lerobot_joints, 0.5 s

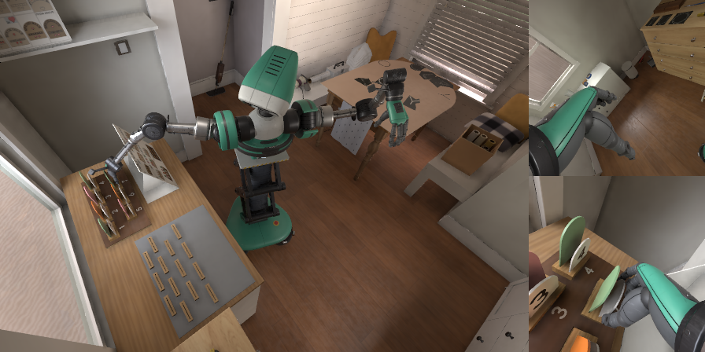R joints 42 109 -125 61 113 -36 115, -150 -824 82, 4 -12 -99, -94 -33 0, 49, tips 16 4 125, 14 91 126, 6 44 67, -10 42 59, -22 41 53. L joints 123 76 -59 100 93 -115 23, 343 392 591, 0 0 -100, -100 0 0, 96, tips 15 12 123, 21 -106 124, 4 -106 125, -13 -107 122, -28 -104 102. Torso joints 342. Base. Camera 912 -343 1268, -57 23 -79, 30 95 6
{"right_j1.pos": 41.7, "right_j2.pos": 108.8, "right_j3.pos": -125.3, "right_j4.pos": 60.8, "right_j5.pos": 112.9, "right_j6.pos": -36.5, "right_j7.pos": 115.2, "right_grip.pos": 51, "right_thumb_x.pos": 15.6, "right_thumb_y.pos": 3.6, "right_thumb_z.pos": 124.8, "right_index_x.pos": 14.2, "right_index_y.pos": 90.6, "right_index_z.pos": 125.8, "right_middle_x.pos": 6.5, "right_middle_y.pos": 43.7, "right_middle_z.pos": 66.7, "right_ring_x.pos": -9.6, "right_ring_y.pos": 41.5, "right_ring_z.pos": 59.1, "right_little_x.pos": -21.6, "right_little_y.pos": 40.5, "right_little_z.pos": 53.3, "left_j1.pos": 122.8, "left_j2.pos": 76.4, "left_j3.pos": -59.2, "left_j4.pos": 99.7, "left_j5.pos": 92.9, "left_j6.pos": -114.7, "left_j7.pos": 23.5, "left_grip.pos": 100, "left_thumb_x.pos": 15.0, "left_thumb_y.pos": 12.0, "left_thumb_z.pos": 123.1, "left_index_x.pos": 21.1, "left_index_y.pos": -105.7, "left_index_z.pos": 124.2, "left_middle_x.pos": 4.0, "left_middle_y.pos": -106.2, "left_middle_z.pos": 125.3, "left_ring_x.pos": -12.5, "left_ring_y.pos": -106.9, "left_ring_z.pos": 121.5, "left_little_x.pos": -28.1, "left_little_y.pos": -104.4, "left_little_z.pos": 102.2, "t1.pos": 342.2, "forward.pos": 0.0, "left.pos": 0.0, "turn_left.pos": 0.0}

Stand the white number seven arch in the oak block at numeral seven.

{"right_j1.pos": 42.3, "right_j2.pos": 107.5, "right_j3.pos": -126.9, "right_j4.pos": 59.9, "right_j5.pos": 113.8, "right_j6.pos": -35.9, "right_j7.pos": 115.3, "right_grip.pos": 35, "right_thumb_x.pos": 14.6, "right_thumb_y.pos": 9.6, "right_thumb_z.pos": 124.8, "right_index_x.pos": 14.4, "right_index_y.pos": 84.4, "right_index_z.pos": 126.3, "right_middle_x.pos": 6.5, "right_middle_y.pos": 43.7, "right_middle_z.pos": 66.7, "right_ring_x.pos": -9.8, "right_ring_y.pos": 40.9, "right_ring_z.pos": 59.8, "right_little_x.pos": -21.2, "right_little_y.pos": 40.7, "right_little_z.pos": 53.6, "left_j1.pos": 122.8, "left_j2.pos": 76.4, "left_j3.pos": -59.2, "left_j4.pos": 99.7, "left_j5.pos": 92.9, "left_j6.pos": -114.7, "left_j7.pos": 23.4, "left_grip.pos": 100, "left_thumb_x.pos": 15.0, "left_thumb_y.pos": 12.0, "left_thumb_z.pos": 123.1, "left_index_x.pos": 21.1, "left_index_y.pos": -105.7, "left_index_z.pos": 124.2, "left_middle_x.pos": 4.0, "left_middle_y.pos": -106.2, "left_middle_z.pos": 125.3, "left_ring_x.pos": -12.5, "left_ring_y.pos": -106.9, "left_ring_z.pos": 121.5, "left_little_x.pos": -28.1, "left_little_y.pos": -104.4, "left_little_z.pos": 102.2, "t1.pos": 342.2, "forward.pos": -0.1, "left.pos": -0.1, "turn_left.pos": 0.0}
